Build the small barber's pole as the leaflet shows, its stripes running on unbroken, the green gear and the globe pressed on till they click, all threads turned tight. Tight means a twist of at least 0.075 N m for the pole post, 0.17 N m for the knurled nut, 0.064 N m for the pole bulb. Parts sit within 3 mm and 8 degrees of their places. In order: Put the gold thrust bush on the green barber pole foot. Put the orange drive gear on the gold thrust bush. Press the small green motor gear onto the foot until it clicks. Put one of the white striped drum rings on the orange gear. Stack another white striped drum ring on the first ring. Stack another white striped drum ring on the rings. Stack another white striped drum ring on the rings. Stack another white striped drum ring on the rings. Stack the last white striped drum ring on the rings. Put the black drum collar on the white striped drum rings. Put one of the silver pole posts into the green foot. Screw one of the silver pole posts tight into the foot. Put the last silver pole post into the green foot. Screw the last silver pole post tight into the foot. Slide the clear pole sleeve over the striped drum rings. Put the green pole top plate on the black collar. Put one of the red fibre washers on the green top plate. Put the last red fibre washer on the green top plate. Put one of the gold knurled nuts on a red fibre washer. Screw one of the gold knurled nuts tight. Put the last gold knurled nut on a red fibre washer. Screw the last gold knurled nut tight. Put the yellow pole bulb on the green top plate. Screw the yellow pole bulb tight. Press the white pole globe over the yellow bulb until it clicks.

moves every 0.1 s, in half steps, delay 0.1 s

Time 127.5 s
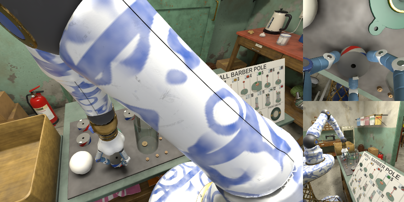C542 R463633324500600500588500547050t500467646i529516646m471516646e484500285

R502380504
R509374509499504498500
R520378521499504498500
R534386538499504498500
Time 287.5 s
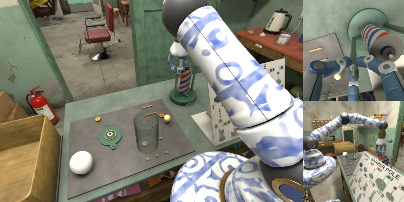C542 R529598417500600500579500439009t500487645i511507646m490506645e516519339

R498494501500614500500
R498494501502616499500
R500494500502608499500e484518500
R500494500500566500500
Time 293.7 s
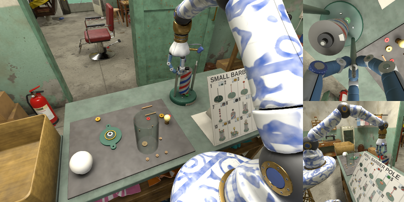C542 R529597418500600500417500445009t500487646i512506646m490506645e541507342

R501498497500612500500i487494492
R499498498500594500500
R499496498500574500500
R499496498500564500500
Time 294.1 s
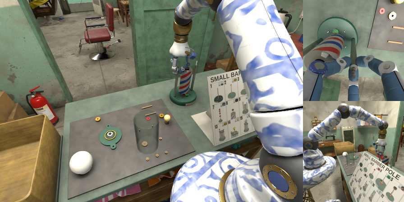C542 R530598418500600500401500516008t500487646i511506646m490506645e537508341

R498496496499562498500
R498496496499562498500
R499496498500562500500
R499496498502562499500e479504495
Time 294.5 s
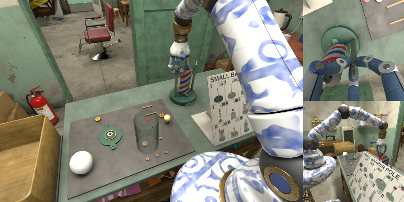C542 R530598417500600499420501560008t500488646i511506646m490506645e534509341

R499496498502562499500
R496496497500562500500m511492493
R497496499500562500500
R497496499500562500500
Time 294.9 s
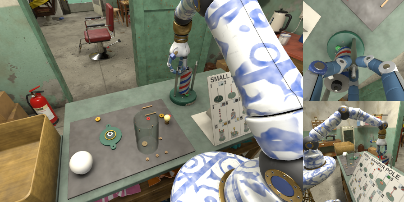C542 R530598417500600499455501589008t500488646i511507646m489506645e530510340

R499496498500562500500
R499496498500562500500
R497496499500564500500
R497496499502564499500
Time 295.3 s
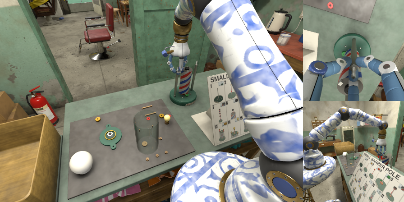C542 R530598417500600499501501600008t500488646i511507646m489506645e528511340

R499496498502562499500
R497496499500562500500
R497496499500562500500
R497496499500562500500i486495492m510489493
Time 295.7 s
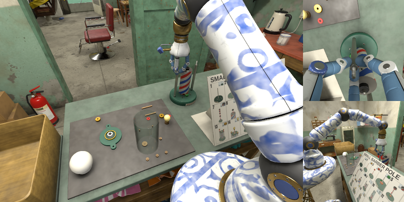C542 R529598417500600499546501589008t500488645i511505646m490508645e525512340

R497496499500562500500e483508498
R500496500502562499500
R500496500502562499500i486498493m508486493
R499496498500562500500t500507496i488501494m507486493
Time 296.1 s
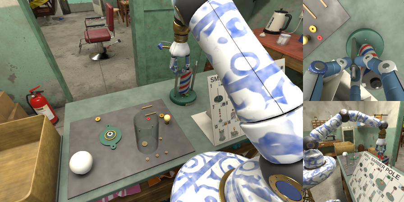C542 R529598417500600499581500559008t500489645i512504645m491510645e522514339

R500496500500564500500t500506497i490503496m505486494
R500496500500564500500m504486495
R499498498500560500500t500507497i489503496m507484493
R499498498500546500500t500509496i489499495m508484492
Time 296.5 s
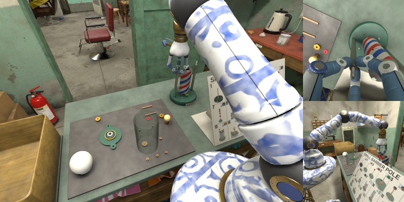C542 R529597417500600499599500515009t500488645i510507645m489508646e520515339

R499498498500530500500t500508496i490498496m509489493
R500500500500500500500t500505498i491497496m509498496
R502500499t500503498i490495495m508504498
Ri490494495m509505498
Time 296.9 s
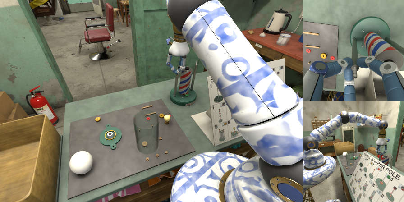C542 R529597417499600499600501502008t500490645i510509646m488498644e520516339

Ri490493495m509506498
Rt499503498
Ri491493495
Rt500502499i495496497m504502499
Rt500500501i500501500m499500500
Rt500499500i501501500
Rt500498500i501501500m499502500
Rt500498499i502501500m498502500
Rt500497500i503502500m497503500
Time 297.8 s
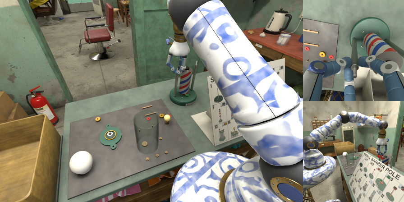C542 R529597417500600499600500503012t500488645i513510646m486499644e520516339

Rt500493500i506502500m494508501
Rt500492501m495510502
Rt500494501i504500500
Rm499506502
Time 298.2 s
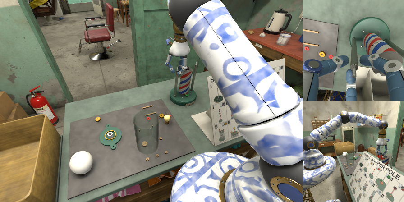C542 R529597417500600499600500503025t500480645i518512646m481508645e520516339

Rt500498501
R503498501
hold
hold
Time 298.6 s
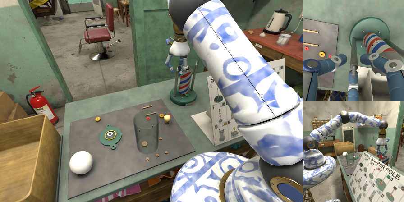C542 R529597417500600499600500503027t500478646i519511646m481511647e520516339

hold
R502500499
hold
hold
R500500500500502500500m501500500
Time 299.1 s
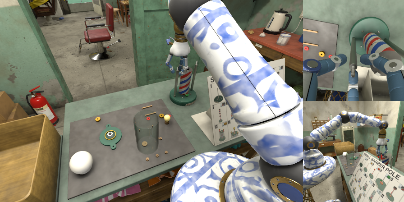C542 R530597417500600499600500503027t500478646i519511646m481511647e520515339

R500500500500508500500t500506500i496497500m506497500
R500498500500516500500t500511500i491494500m509495500
R500498500500520500500t500503499i497498499m504497498
R500500500500522500500t500501500i499500500m502499500
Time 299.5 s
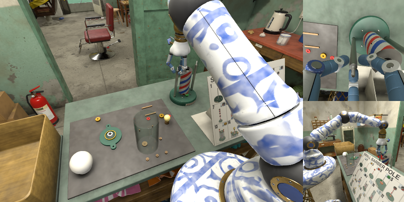C542 R530597417499600499600501492013t500486647i513507646m487507647e520516339

R501500502500522500500t500500501i497499500m503498500
R500500500500520500500t500503499i497498499m504498499
R500500500500520500500t500508497i491495496m509495495
R500500500500520500500t500510495i489493493m512493492
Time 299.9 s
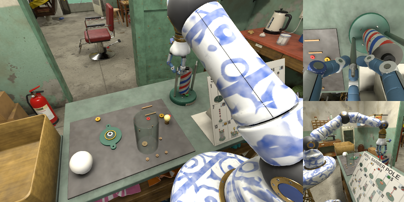C542 R530597417499600499597501477011t500486646i512507646m489507646e519516339

R501498502500520500500t500507497i492495496m509494495
R500498500500520500500i493496496
R500498500502520499500t500506497i492496496m509494495
R499498503500522500500t500507496i490496494m510493493
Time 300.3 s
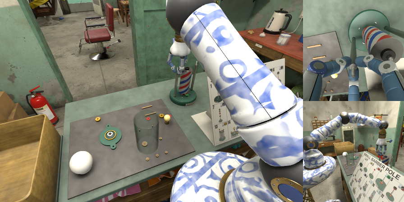C542 R530597417499600499593500462009t500487646i511505645m490507646e518517339

R499498503500522500500t500506497i492498496m507494495
R501498502500520500500i491497496m508492495
R500498500500520500500t500507497i490497495m510490493
R500498500500520500500t500508496i489496494m511489492
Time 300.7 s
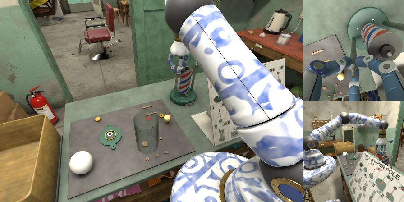C542 R530597418499600499586500448009t500488645i511505645m490508646e518518339

R500498500500522500500t500505497i492499496m507491494
R500498500500522500500
R500498500500520500500m506490495
R500498500499520498500t500505498i492500497
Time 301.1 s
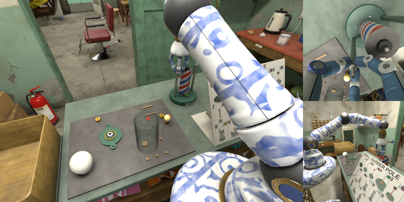C542 R530597418499600499576500435009t500487645i511505645m490509646e517518339

R500498500499522498500
R500498500502522499500i492501497m506489495
R498498501502520499500t500506497i491499496m508487494
R498498501500520500500t500508496i491497495m509486493
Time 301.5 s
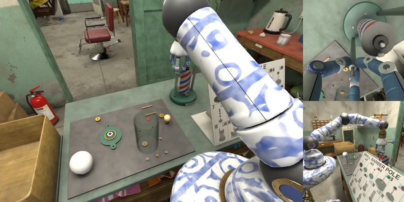C542 R530597417500600499565500424009t500487646i509507645m490509646e516519339

R498498501500516500500t500509495i490496494m510485491
R498498501500510500500
R498498501500506500500
R500500500500500500500m509485492
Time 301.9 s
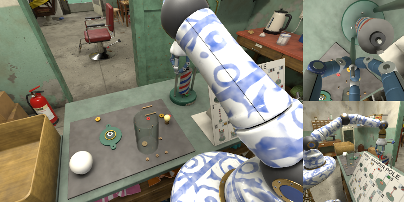C542 R530597417500600499558499419008t500487645i509506644m491509646e516519339

Rm508484492
hold
hold
hold
R498500501500508500500
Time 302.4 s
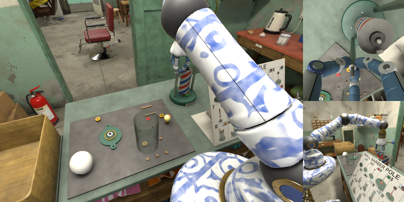C542 R530598417500600499559499419008t500487645i509506644m490508646e516519339

R496498502500516500500t500510495i491498495m508484491
R496498502500520500500
R496500502500522500500
R498500501500520500500
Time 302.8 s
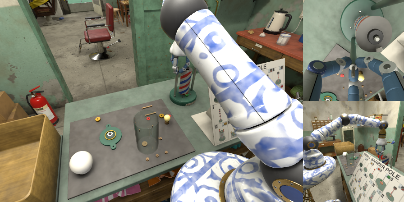C542 R530598417500600499548499412008t500488645i510507645m489506645e515520339

R498498501500520500500
R500498500500520500500
R500500500500522500500t500509496i488497495m510486492
R500500500500522500500t500507496i486496493m512495494
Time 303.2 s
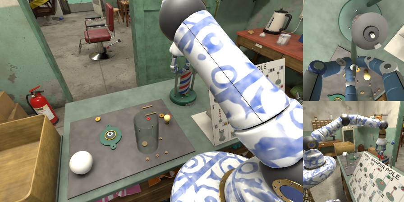C542 R529598418500600499534499406008t500489644i511507645m489495642e515520339

R499498498500520500500i486494493m510503498
R501500497500520500500i486493492m509506498
R501500497500520500500t500507497m510507498
R501500497500520500500i487492492m511507498
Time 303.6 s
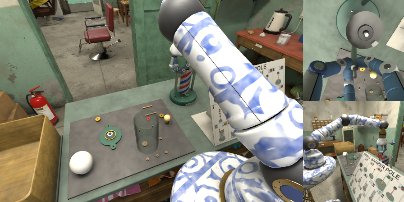C542 R530597418500600499520499402007t500490644i511507645m489496643e515521339

R498500496500520500500m512508498
R498500496500520500500m513508497
R500500496500520500500t500506496m513509497
R500500496499520498500
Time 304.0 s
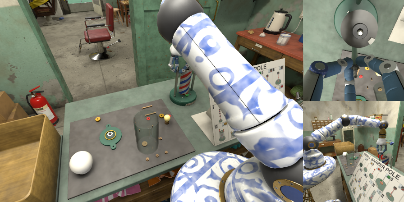C542 R529597418500600500505500400006t500490644i512506645m489498643e514521339

R500500496499520498500i487493492m513510496
R500500496500518500500
R500500496498518501500
Rt500505497i485492491m514509497
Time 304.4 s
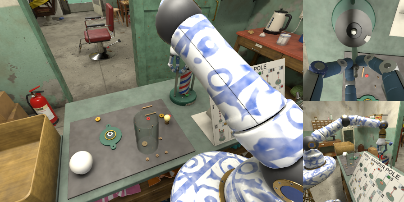C542 R529597418500600499491500400006t500491644i513505645m489499643e513522339

R500500496500504500500
Ri485493492
hold
R500500500500500500500
Ri484493491
R501500497i485493491
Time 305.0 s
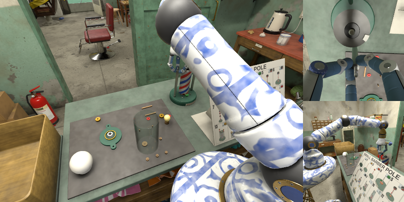C542 R529597418500600500489500401006t500491643i513506646m490500644e513522339

hold
R500500500500500500500i484493491
hold
Ri485493491m514507495
hold
Rm513504495
R500500496500498500500t500502499i493496496m505501498
R502502495498494501500t500499500i500500501m500500501
R502502495498490501500i501501500m499501500
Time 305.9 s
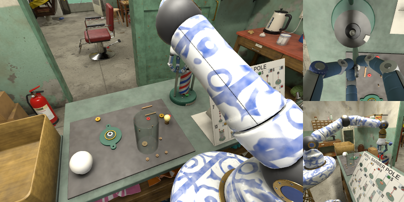C542 R529597418500600500490500401007t500491643i513506646m489500644e514522339

R501502497498488501500t500499500i501501500m499502500
R501502497500460500500t500499500i501501500m499503500
R501500497500418500500i501501500
R501500497500390500500t500500499
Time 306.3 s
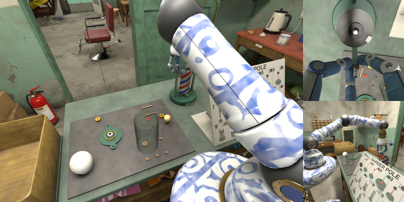C542 R529598418500600499513499401011t500489644i515507646m487501645e515520339

R502500499500384500500i499500500m501502500
R500500500500382500500i499500500
R500498500498384501500m502501499e516488500
R501498497498384501500m503501499
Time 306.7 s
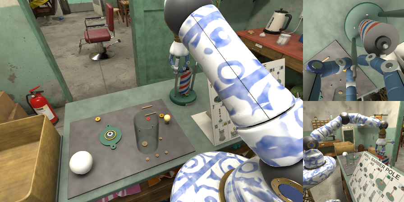C542 R529598418500600499584500446012t500488643i515507646m486503645e519517340

R502500499500384500500
R502500499501382502500t500502499
R500500500499384503500
R502500499498412501500m503500499
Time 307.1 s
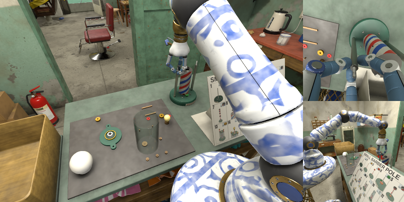C542 R529598417500600499595500530012t500488643i514507646m486503645e524513340

R503498501500460500500
Rm504500499
Rt500503499
Rt500497502i500501501m502504501
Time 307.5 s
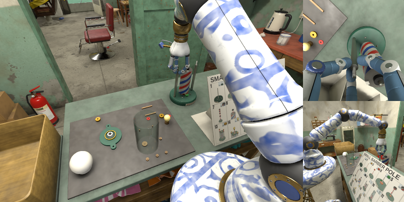C542 R529597417500600499583500556011t500488643i514507646m487503645e525512340

R501500502500504500500t500494504i497499501m499506502
R501500502500510500500t500494503
R501500502500524500500i495498500
R500500500500542500500t500504499i495497497m506497498
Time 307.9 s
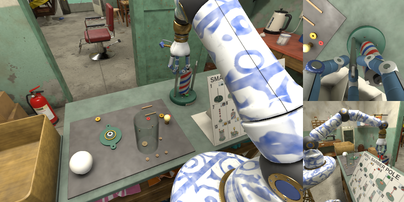C542 R530597418500600499587500548015t500482647i512507647m486508647e525513340

R500500500500542500500t500509496i491495494m511493494
R500500500500528500500t500513494i486492490m516491491
R499498498500530500500t500508496i489494493m512493493
R499498498500548500500t500505498i492496496m509494496e483510498
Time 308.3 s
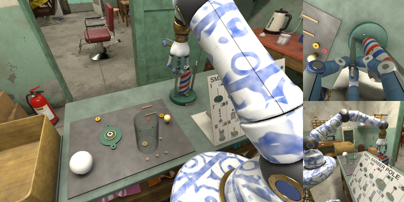C542 R530598418500600499597500524009t500487645i510505645m490507645e523514340

R498498501500560500500i491497495m508493495
R498498501502562499500t500506497
R498498501502562499500i489498494m508490494
R498498501499562498500t500507497i488497494m510489493
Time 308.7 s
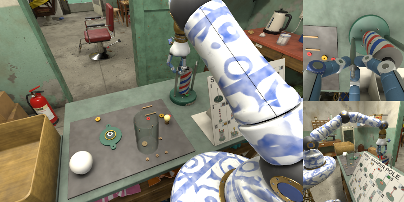C542 R530598418500600500598500478009t500487645i510504645m491509646e520516339

R498498501500562500500t500505498i490499496m507489494
R500498500500562500500t500506497i489499495m508487493
R499498498500550500500t500507497i487500494m509484492
R497498499500534500500t500508496m509483491
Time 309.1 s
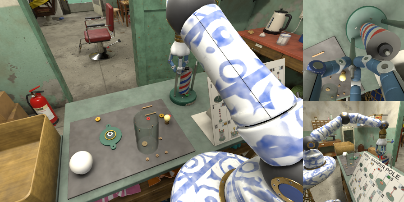C542 R530598418500600499579499439007t500487645i509503644m492510645e518518340

R496498500500524500500
R500500500500500500500m507482492
Ri488501495
Ri489501495m507481491
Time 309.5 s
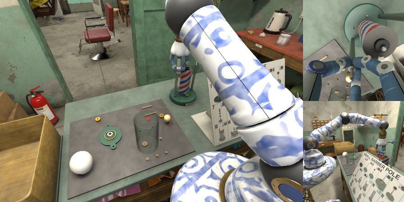C542 R530598418500600499575500434007t500487645i508503644m492510645e518518340

hold
Ri490502496m507481491
hold
R496498500500504500500
R495498498500512500500
R493500499500518500500t500509495i493498496m507481491
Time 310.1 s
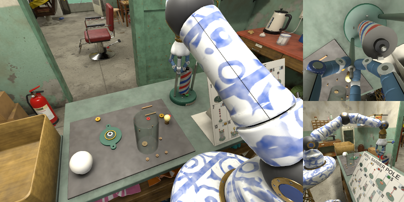C542 R530598418500600499573499431007t500487645i506507644m492510645e518518340

R493500499500520500500
R493498499500520500500
R493498499500518500500
R494500501500516500500
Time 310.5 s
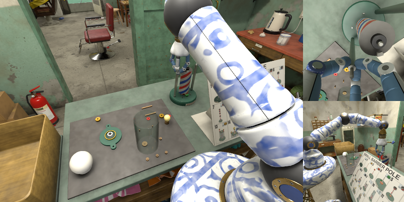C542 R530598417500600499562499421007t500486645i507507644m493509645e517518339

R494500501500510500500
R494500501500506500500t501510495i492496496
R495500503501506502500
R495498503501506502500
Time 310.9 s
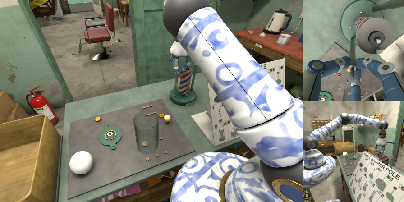C542 R530598417500600499556499417008t500487645i508507645m493509645e517519339

R494500501500506500500
R494500501500508500500
R495498503500514500500
R495500503500518500500
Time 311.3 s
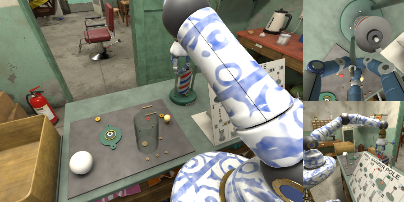C542 R530598417500600499549499413008t500486645i508506645m493509645e516519339

R495500503500518500500
R495500503501516502500
R495500503501510502500
R495498503500506500500
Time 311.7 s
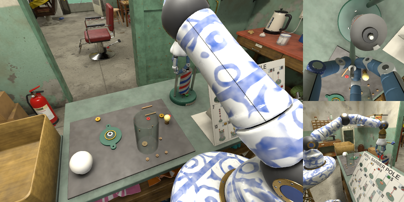C542 R530598417500600499539499408007t500487645i508506645m493510645e516519339

R495500503500506500500
R494500501500506500500
R494498501500506500500
R495500503500506500500t501511495i492496496m504481493
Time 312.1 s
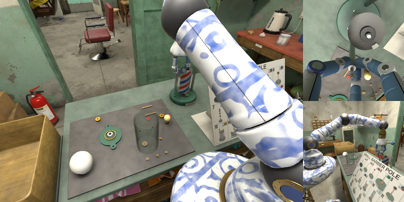C542 R530598417500600499534499406007t500487645i508506645m494510645e516520339

R495500503501506502500
R495498503501504502500
R495500503500504500500
R498500501500500500500
